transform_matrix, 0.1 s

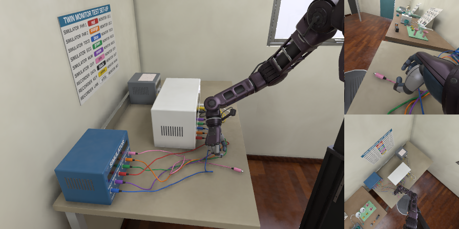R 281 -298 64, -28 34 -90, 77 64 0, 11, tips 15 22 90, 15 56 91, 6 36 62, -8 34 55, -17 32 50. Base. Camera 716 310 666, -31 -81 -49, -93 37 -4
matrix: -0.577 0.766 -0.283 0.281 0.688 0.643 0.336 -0.298 0.440 -0.001 -0.898 0.064; gripper: 0.011; thumb: 0.015 0.022 0.090; index: 0.015 0.056 0.091; middle: 0.006 0.036 0.062; ring: -0.008 0.034 0.055; little: -0.017 0.032 0.050
base: 0.000 0.000 0.000

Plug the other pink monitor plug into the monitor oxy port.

matrix: -0.576 0.767 -0.284 0.278 0.689 0.642 0.337 -0.295 0.441 -0.001 -0.898 0.061; thumb: 0.015 0.023 0.090
